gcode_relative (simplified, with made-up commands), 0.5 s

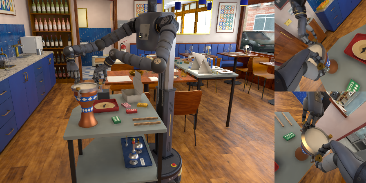R 624 -93 296, 0 0 -100, 5 100 0, 21, tips 15 28 124, 24 64 125, 6 64 125, -10 43 57, -22 42 51. L 492 29 296, 0 1 -100, -78 63 0, 19, tips 17 -31 124, 24 -63 125, 5 -66 125, -9 -40 61, -21 -40 55. Base. Camera 1029 1344 666, -51 -81 -30, -85 53 0

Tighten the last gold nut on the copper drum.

T1 G91 G1 X0.0 Y0.0 Z0.0 A0.0 B0.0 C0.0 S5.7
T1 M100 (thumb) 0.9 6.6 -2.0
T1 M100 (index) -0.4 -2.5 -0.4
T1 M100 (middle) -0.1 -2.5 -1.3
T1 M100 (ring) 0.1 0.5 -1.5
T1 M100 (little) 0.2 0.1 0.1
T2 G91 G1 X0.7 Y0.3 Z0.0 A0.1 B0.2 C-52.3 S4.8
T2 M100 (thumb) -1.6 11.0 4.7
T2 M100 (index) 1.1 -5.6 1.9
T2 M100 (middle) 0.0 -5.6 2.3
T2 M100 (ring) -0.5 -0.4 -2.5
T2 M100 (little) -0.5 -0.8 -2.3
